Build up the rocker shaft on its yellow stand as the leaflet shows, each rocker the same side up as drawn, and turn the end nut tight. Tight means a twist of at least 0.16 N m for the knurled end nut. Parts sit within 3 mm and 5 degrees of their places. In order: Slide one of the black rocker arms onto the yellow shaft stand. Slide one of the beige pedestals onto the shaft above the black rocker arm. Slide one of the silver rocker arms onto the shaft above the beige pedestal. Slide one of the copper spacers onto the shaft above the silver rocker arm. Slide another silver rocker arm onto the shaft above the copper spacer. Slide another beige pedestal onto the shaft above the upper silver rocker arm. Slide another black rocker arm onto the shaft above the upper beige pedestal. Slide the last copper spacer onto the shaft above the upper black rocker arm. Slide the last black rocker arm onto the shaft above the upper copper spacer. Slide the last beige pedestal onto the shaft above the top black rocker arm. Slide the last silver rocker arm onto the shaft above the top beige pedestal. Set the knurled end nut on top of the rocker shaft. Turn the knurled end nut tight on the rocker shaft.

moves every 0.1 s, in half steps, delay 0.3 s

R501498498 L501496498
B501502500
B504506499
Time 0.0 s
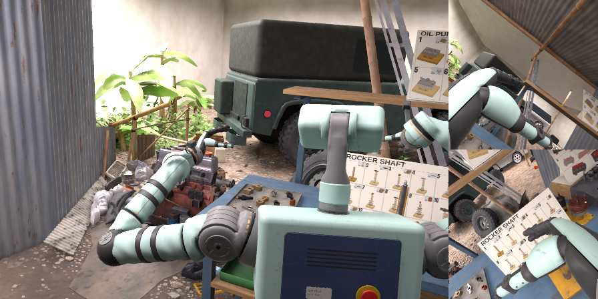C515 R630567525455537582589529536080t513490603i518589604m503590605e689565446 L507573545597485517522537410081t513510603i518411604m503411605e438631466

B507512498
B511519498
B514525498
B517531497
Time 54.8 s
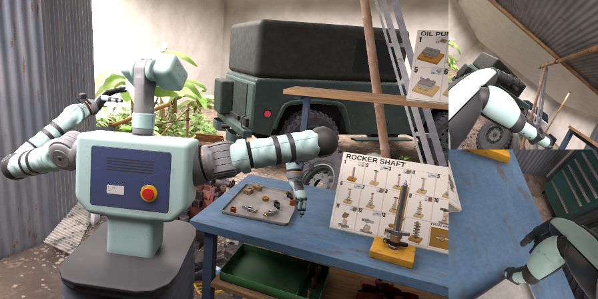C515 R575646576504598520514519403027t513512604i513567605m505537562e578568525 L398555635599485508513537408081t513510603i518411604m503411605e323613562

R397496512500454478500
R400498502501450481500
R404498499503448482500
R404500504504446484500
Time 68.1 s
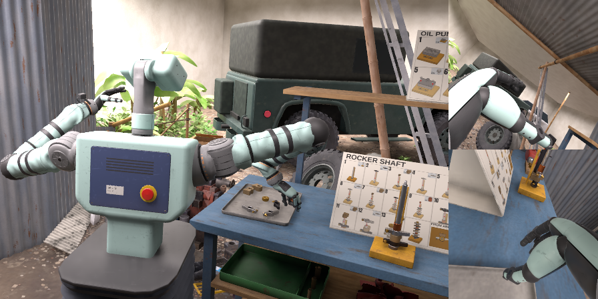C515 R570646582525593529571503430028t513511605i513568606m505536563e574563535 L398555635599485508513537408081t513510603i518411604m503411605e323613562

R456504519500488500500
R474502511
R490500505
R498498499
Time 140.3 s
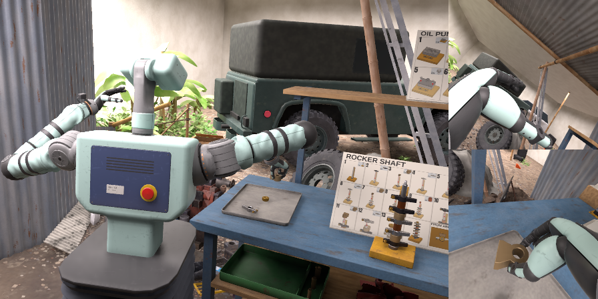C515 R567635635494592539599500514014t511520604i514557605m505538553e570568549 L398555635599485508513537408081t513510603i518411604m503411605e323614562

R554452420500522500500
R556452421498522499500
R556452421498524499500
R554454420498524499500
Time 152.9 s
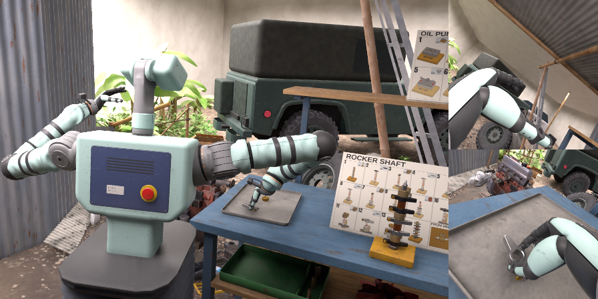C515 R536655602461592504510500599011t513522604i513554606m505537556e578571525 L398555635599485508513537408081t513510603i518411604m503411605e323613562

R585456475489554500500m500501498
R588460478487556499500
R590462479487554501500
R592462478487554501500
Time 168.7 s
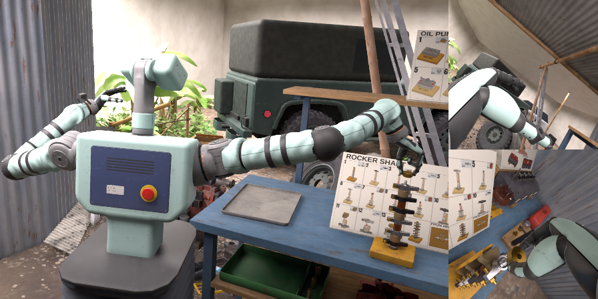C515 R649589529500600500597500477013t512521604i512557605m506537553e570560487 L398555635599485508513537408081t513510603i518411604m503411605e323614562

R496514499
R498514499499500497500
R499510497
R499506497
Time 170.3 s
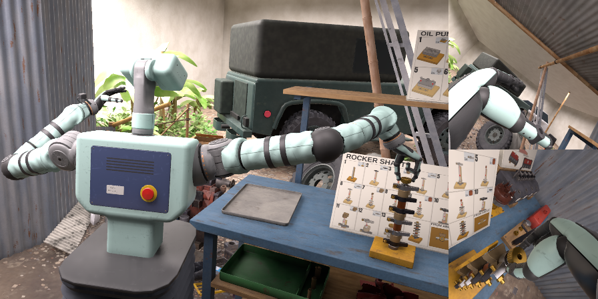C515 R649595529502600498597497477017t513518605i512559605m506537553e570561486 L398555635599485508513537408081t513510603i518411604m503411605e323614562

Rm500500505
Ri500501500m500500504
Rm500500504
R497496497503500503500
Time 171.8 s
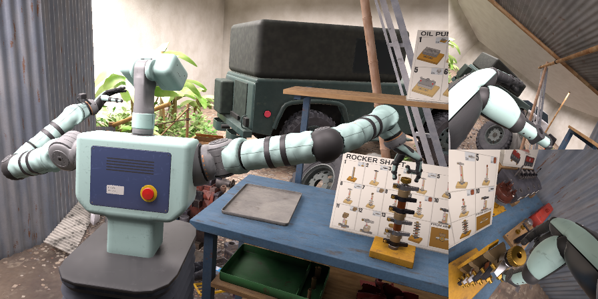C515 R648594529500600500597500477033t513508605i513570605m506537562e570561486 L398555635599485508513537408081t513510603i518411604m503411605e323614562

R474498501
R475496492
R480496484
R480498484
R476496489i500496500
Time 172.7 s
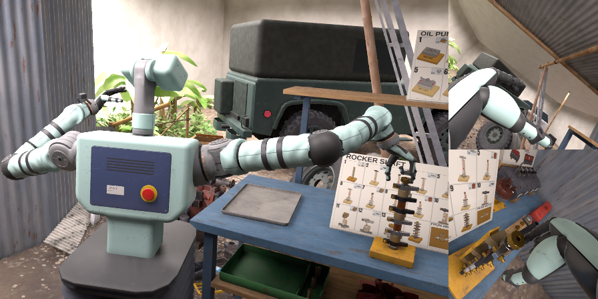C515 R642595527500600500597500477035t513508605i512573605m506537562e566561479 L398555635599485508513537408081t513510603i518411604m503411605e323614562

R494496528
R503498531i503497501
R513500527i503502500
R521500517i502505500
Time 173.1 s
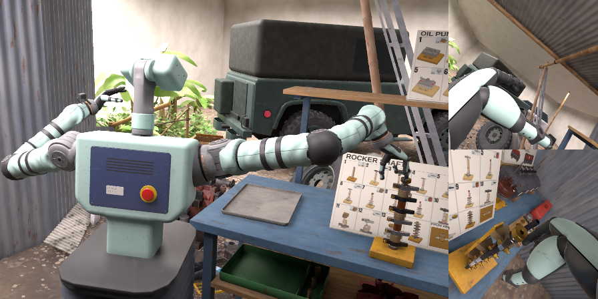C515 R638595528500600500597500476033t513508605i511570605m506537562e566561478 L398555634599485508513537408081t513510603i518411604m503411605e323614562

R524498505i501505500
R522498493i500506500e508508512
R521498485i500506500
R516496480i499506500
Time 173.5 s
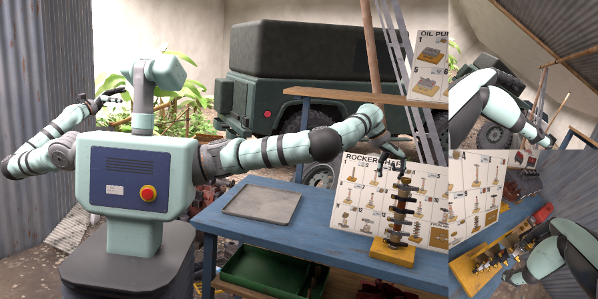C515 R640595535500600499597500477030t513508605i514565606m506537562e568560483 L398556636599485508513536408081t513510603i518411604m503411605e323614562

R509496476i498506499
R503498471i497504499
R494498472
R485496477
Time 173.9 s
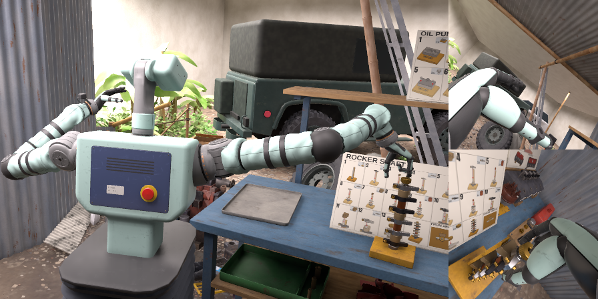C515 R644595533499600500597500477033t513508605i516570606m506537562e569561485 L398555635599485508513537408081t513510603i518411604m503411605e323613562

R480496486i500497500
R477496493
R477496500i500496501
R478496507
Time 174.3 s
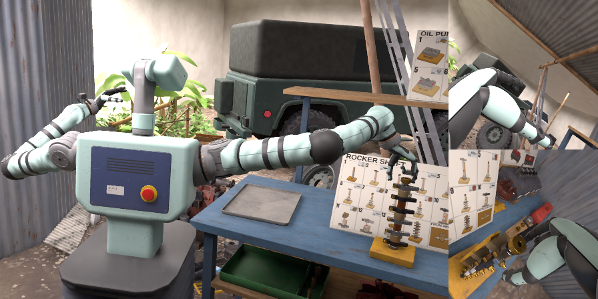C515 R643595527500600500597500477035t513508605i513574605m506537562e567561480 L398555635599485508513537408081t513510603i518411604m503411605e323614562

R480498514i501494501
R485498522i502492501e506504507
R494496528
R501498530i504494500
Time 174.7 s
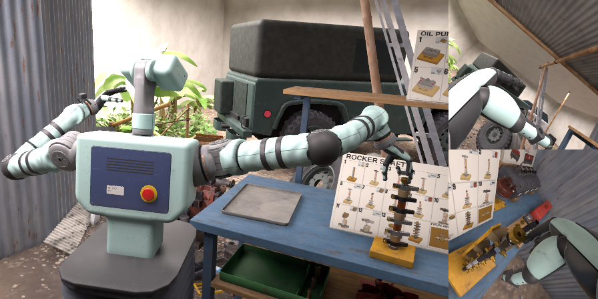C515 R639595527500600500597500476036t513508605i511575605m506537562e566561478 L398555635599485508513537408081t513510603i518411604m503411605e323614562

R513500528
R521500519i502503500
R524500505i501505500
R524498494i500506500
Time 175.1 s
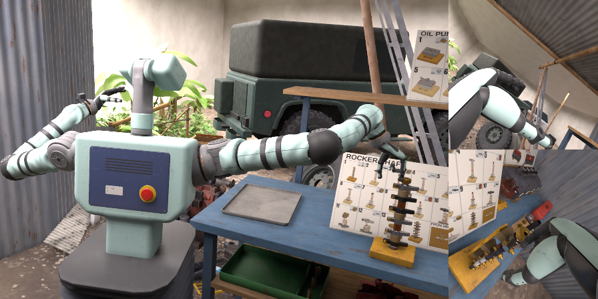C515 R637594531500600500597500476030t513508605i512565606m506537562e567561480 L397555635599485508513537408081t513510603i518411604m503411605e323614562

R518496486i500506500
R516496480i499507500
R510496474i499507500
R503498471i498505500
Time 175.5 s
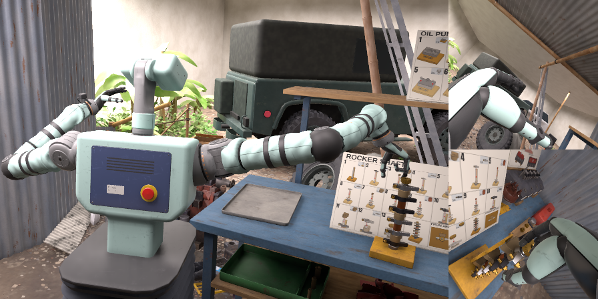C515 R642595535499600500597501477030t513508605i515565605m506537562e569560485 L398555635599485508513537408081t513510603i518411604m503411605e323614562

R494498472
R485496477i498500500e492508482
R480494486i498498500
R477496493i499497500
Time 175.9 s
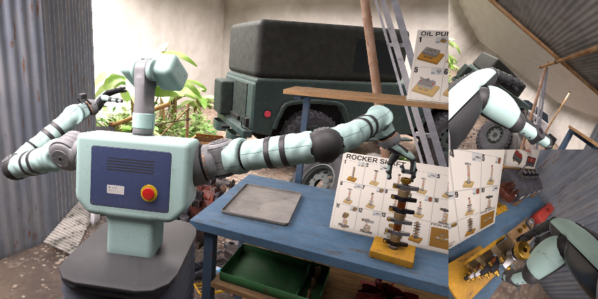C515 R645595530500600500597500477035t513508605i515574605m506537562e569561483 L398555635599485508513537408081t513510603i518411604m503411605e323614562

R477498500i499496500
R476496506i500494500
R480496514
R486496520i502493500
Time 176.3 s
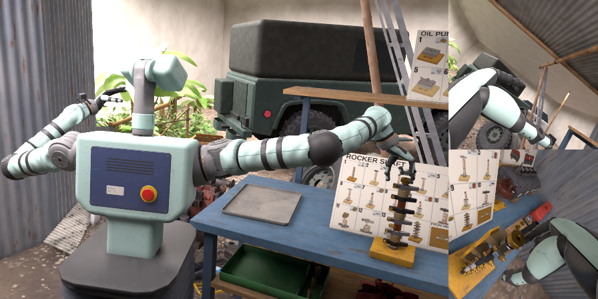C515 R641595527500600500597500477035t513508605i512575605m506537562e566562479 L398555635599485508513537408081t513510603i518411604m503411605e323614562

R494496528
R503498531i503496500
R513498527
R521500519i502504501
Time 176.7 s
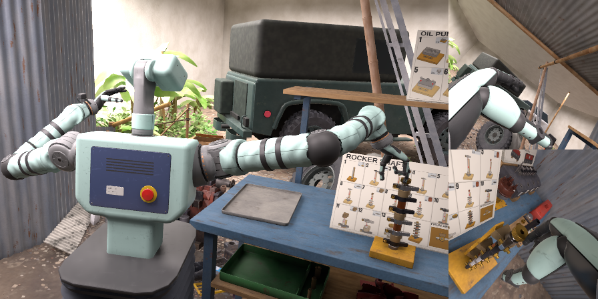C515 R638595528500600500597500476033t513508605i511571605m506537562e566561478 L398555634599485508513537408081t513510603i518411604m503411605e323614562

R525502508i502506501
R524500494i501507501
R521496485i500507500
R516496480i499507500
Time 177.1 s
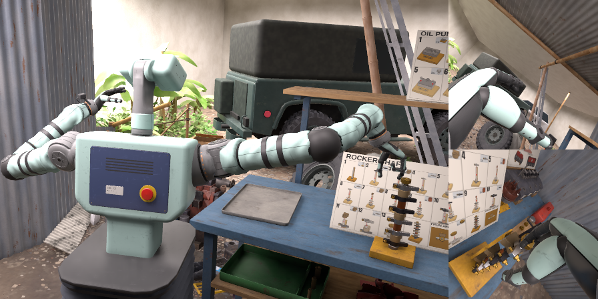C515 R639595534500600500597500476030t513508605i513564605m506537562e568560483 L397556636599485508513536408081t513510603i518411604m503411605e323614562

R510498474i498507499
R503498471i497504499e497508486
R493496474
R487496478i498499500
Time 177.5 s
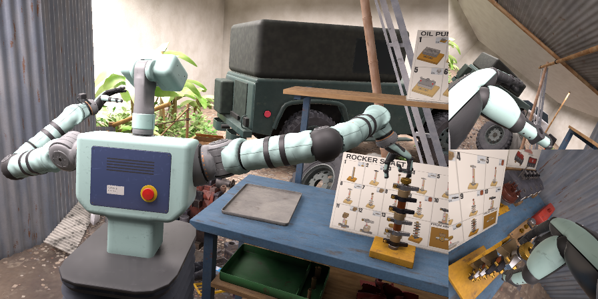C515 R644595533499600500597501477033t513508605i516570606m506537562e569560485 L398555635599485508513537408081t513510603i518411604m503411605e323613562

R482496486i500497500
R477496493
R477496500i501497500
R476496506i501495501
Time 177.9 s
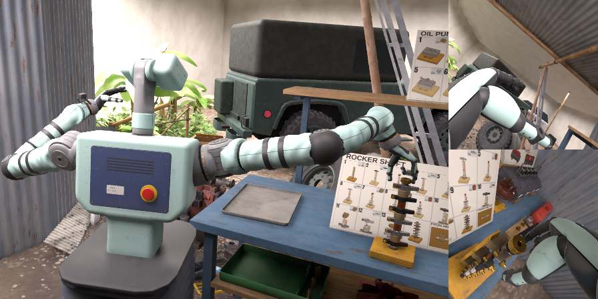C515 R643595527500600500597500477035t513508605i512574605m506537562e567561480 L398555635599485508513537408081t513510603i518411604m503411605e323614562

R480496514
R483496521i502492501
R491498529i503492501
R502498533i504493501
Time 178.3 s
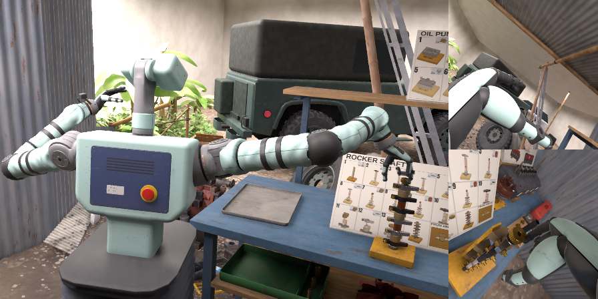C515 R639595527500600500597500476036t513508605i512576605m506537562e566561478 L398555635599485508513537408081t513510603i518411604m503411605e323614562

R513500528i503497500
R521502519i502502500e514508520
R524500505i501504500
R524496494i500506500
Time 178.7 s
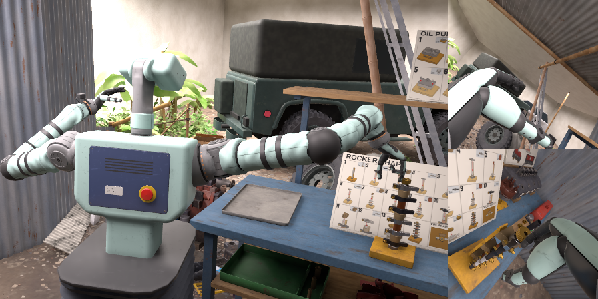C515 R637595531500600500597500476030t513508605i512565606m506537562e567560480 L397555634599485508513537408081t513510603i518411604m503411605e323614562

R521496485i499506500
R516496480i499508500
R510498474i499508500
R505498470i499506500
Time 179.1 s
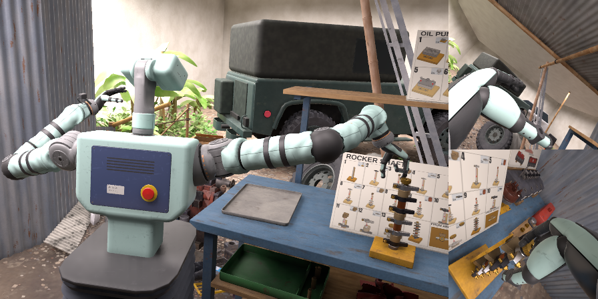C515 R642595535499600500597501477030t513508605i515564606m506537562e569561485 L398555635599485508513537408081t513510603i518411604m503411605e323614562

R512496475i498502499
R522496487i497500499
R516496498i498498500
Ri499497500
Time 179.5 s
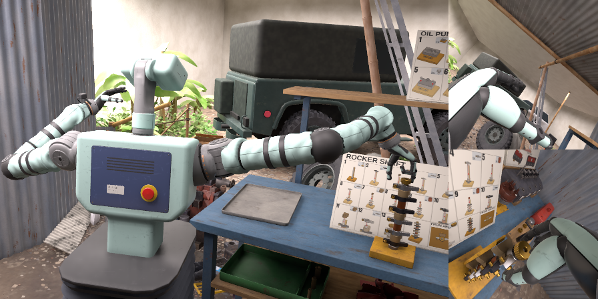C515 R645596530500600500597500477034t513508605i515573606m506537562e569561483 L398555635599485508513537408081t513510603i518411604m503411605e323614562

hold
R498496495
hold
hold
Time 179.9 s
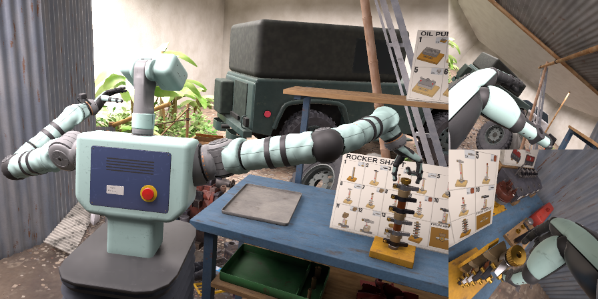C515 R649595529499600500597500477034t513508605i512572605m506537562e570561485 L398555635599485508513537408081t513510603i518411604m503411605e324614562

R486496503
R472496506
R474494496
R480494484
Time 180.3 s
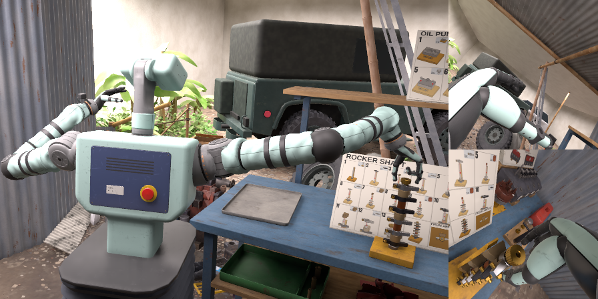C515 R648595528500600500597500477033t513508605i512571605m506537562e570561485 L398555635599485508513537408081t513510603i518411604m503411605e323614562

R480496484e492508482
R476496489i501496501
R475496499i501496501
R476496508i501495501
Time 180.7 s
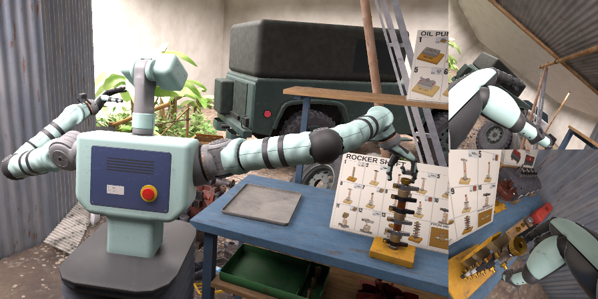C515 R644595528500600500597500477035t513508605i512574605m506537562e567560481 L398555635599485508513537408081t513510603i518411604m503411605e323614562

R479496515i501494500
R485496522i502492500
R492498527
R501498530
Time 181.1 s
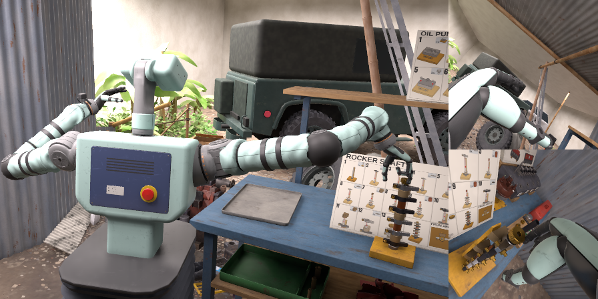C515 R639595527500600500597500476035t513508605i511574605m506537562e566561478 L398555635599485508513537408081t513510603i518411604m503411605e323614562

R511500526i503500500
R519500518i502503500
R521498506i501504500
R521498495i500505500
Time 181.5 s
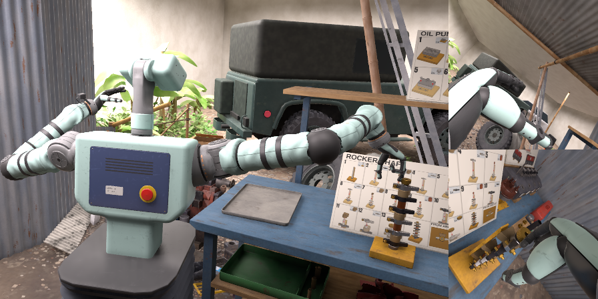C515 R637595532500600500597500476030t513508605i512564605m506537562e567560481 L397555635599485508513537408081t513510603i518411604m503411605e323614562

R520496488i499506500
R517496483i499506500
R513498477i499507500
R506498472i498506500
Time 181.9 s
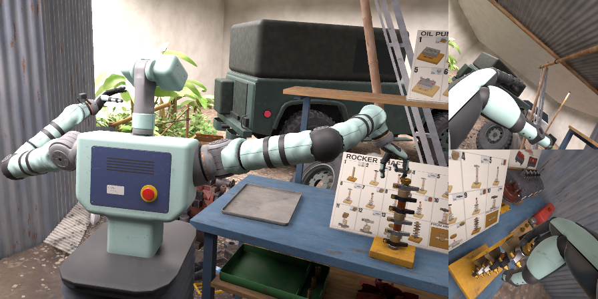C515 R642595535499600500597501477031t513508605i515566605m506537562e569560485 L398555635599485508513537408081t513510603i518411604m503411605e323613562

R498496471i498504500e495508485
R489496474i498501500
R481496482i498499500
R478496489i499497500
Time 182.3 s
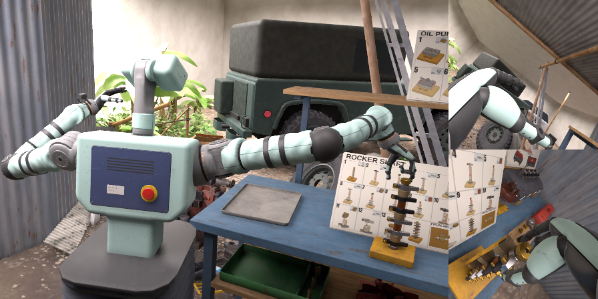C515 R645596531499600500597500477034t513508605i515573605m506537562e569560484 L398555635599485508513537408081t513510603i518411604m503411605e323613562

R477498498i500496500
R478498502i501495500
R479496509i502494501
R480496518i502493501
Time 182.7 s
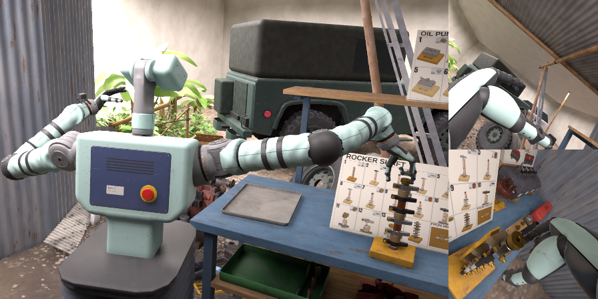C515 R642595527500600500597500477035t513508605i512575605m506537562e567561479 L398555635599485508513537408081t513510603i518411604m503411605e323614562

R488496525i503492501
R497496531i504492500
R507498531
R516500525
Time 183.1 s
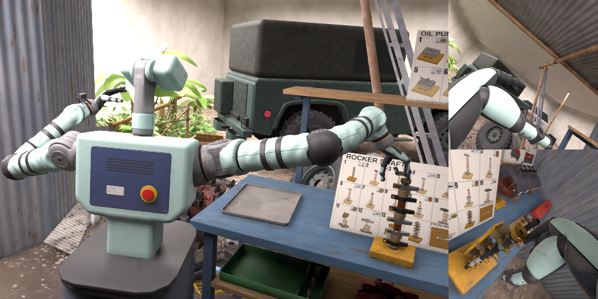C515 R638596528500600500597500476035t513508605i510574605m506537562e566560478 L398555634599485508513537408081t513510603i518411604m503411605e323614562

R521500512i501504501
R522498500i500505501
R519496490i499505500e507508509
R517496485i498505500
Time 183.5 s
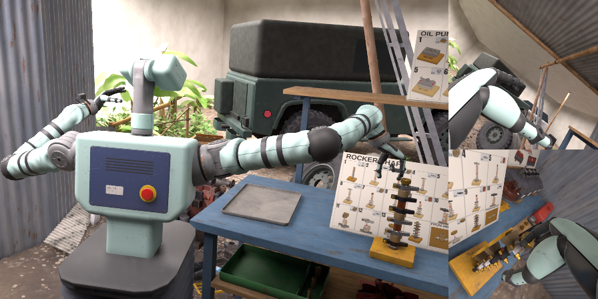C515 R639595534500600500597500476030t513508605i514565605m506537562e568560483 L397555636599485508513537408081t513510603i518411604m503411605e323614562

R514496480
R510496474i498506500
R501498470i497504499
R492496471i497501499
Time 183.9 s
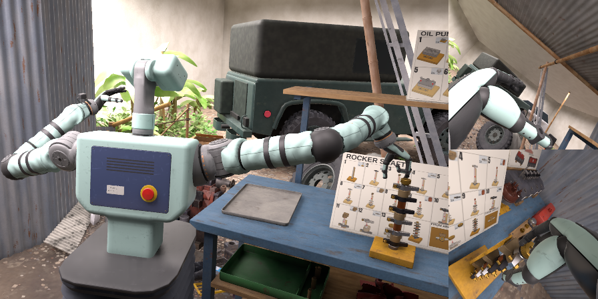C515 R643596534499600500597501477031t513508605i515567606m506537562e569561485 L398555635599485508513537408081t513510603i518411604m503411605e323613562

R485496479i498499499
R479496488i500498500
R476496495i501497500
R477498500
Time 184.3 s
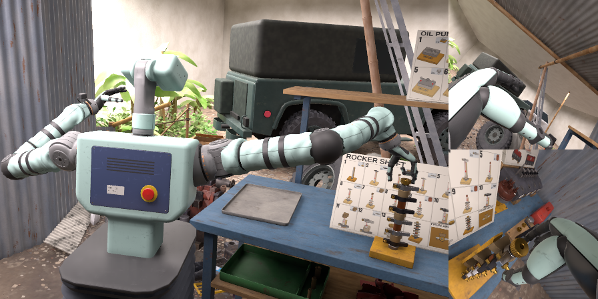C515 R645596528500600500597500477035t513508605i512574605m506537562e568561482 L398555635599485508513537408081t513510603i518411604m503411605e323613562

R478496507i502495501
R481496516
R485496522i503494501
R491496529i504494501e510504513
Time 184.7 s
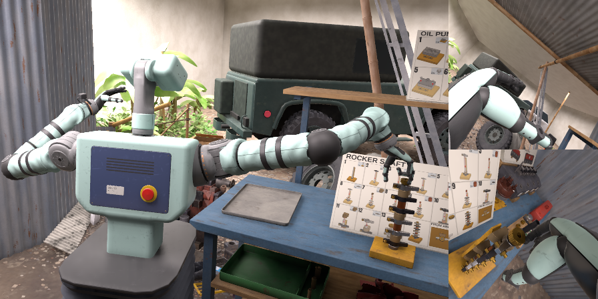C515 R640596527500600500597500476035t513508605i511574605m506537562e566561478 L398555635599485508513537408081t513510603i518411604m503411605e323614562

R493498536i504496500
R497500535
R514500531i500502500
R530496522i499503500
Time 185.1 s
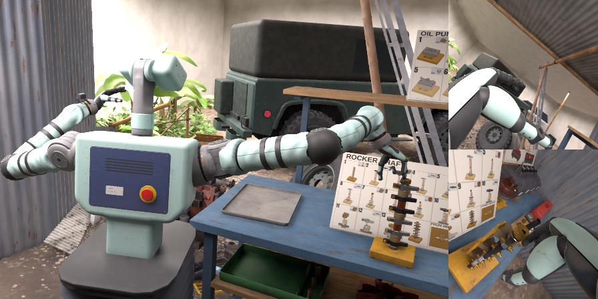C515 R637595530500600500597500476031t513508605i512567605m506537562e566560479 L398555634599485508513537408081t513510603i518411604m503411605e323614562

R542496501
R548496480i499502500
R537496461
R520496448e495510481
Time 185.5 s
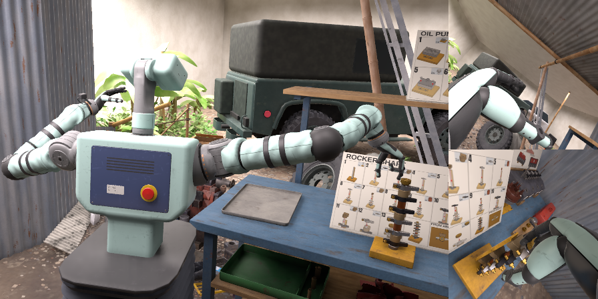C515 R640596538499600499597501477032t513508605i514569606m506537562e569560486 L398555635599485508513537408081t513510603i518411604m503411605e323614562

R506496462
hold
hold
hold
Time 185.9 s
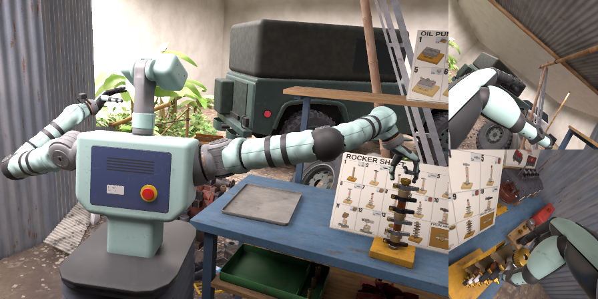C515 R649596529499600500597501477033t513508605i513571606m506537562e570561485 L398555635599485508513537408081t513510603i518411604m503411605e323614562

hold
hold
R485494501
R471494502
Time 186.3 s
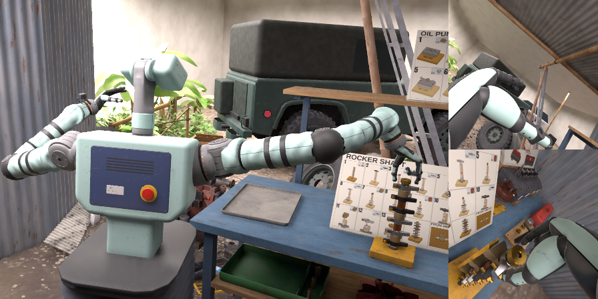C515 R648596529500600500597500477033t513508605i513571606m506537562e570561485 L398555635599485508513537408081t513510603i518411604m503411605e323614562

R474494494
R480496484
R480496484i500497500
R476496489i500496500
